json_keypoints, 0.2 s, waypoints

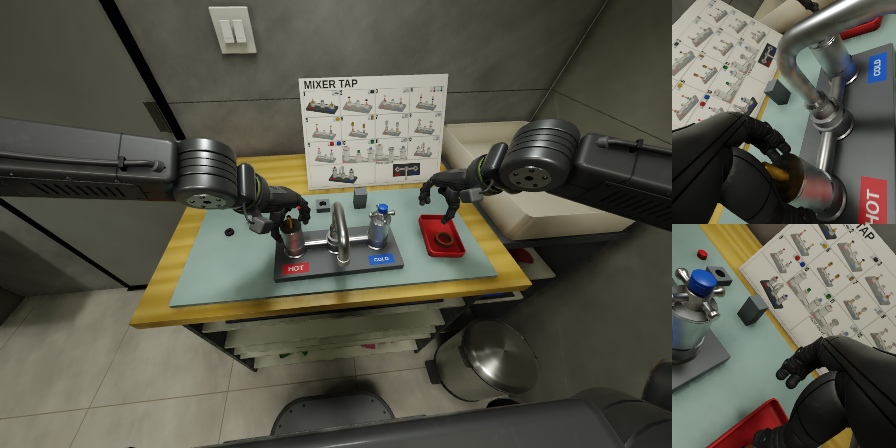R 450 -252 113, 0 0 -100, 96 29 0, 49, tips 12 8 105, 20 70 106, 6 70 105, -8 34 56, -18 33 50. L 436 51 102, -1 1 -100, -72 69 1, 54, tips 13 -6 104, 20 -73 105, 5 -73 105, -8 -33 56, -18 -33 50. Base. Head -6 48. Camera 132 -9 445, 67 -7 -74, -10 -99 0
{"right": {"points": [450.3, -251.6, 232.5, 417.1, -261.7, 112.6, 483.2, -241.6, 112.5], "thumb": [12.4, 8.2, 104.8], "index": [19.9, 70.2, 105.8], "middle": [5.6, 69.6, 105.1], "ring": [-8.4, 33.5, 55.5], "little": [-18.1, 32.6, 50.1]}, "left": {"points": [436.9, 50.8, 222.4, 409.3, 77.0, 102.8, 463.0, 25.9, 102.1], "thumb": [12.6, -6.1, 104.5], "index": [19.7, -72.9, 105.4], "middle": [5.0, -72.9, 105.3], "ring": [-8.1, -33.5, 55.6], "little": [-18.0, -32.7, 49.8]}, "base": [0.0, 0.0, 0.000], "head": [-0.100, 0.836]}

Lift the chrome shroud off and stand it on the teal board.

{"right": {"points": [450.1, -252.8, 232.1, 416.7, -262.2, 112.0, 483.5, -242.3, 112.1], "thumb": [12.7, 7.6, 104.8], "index": [19.9, 70.1, 105.8], "middle": [5.5, 69.8, 105.2], "ring": [-8.5, 33.6, 54.8], "little": [-17.8, 33.1, 49.8]}, "left": {"points": [435.8, 52.2, 221.7, 414.8, 71.8, 101.6, 457.3, 31.4, 101.9], "thumb": [12.6, -13.1, 104.5], "index": [19.7, -63.8, 105.4], "middle": [5.0, -63.9, 105.4], "little": [-17.3, -32.8, 48.7]}}
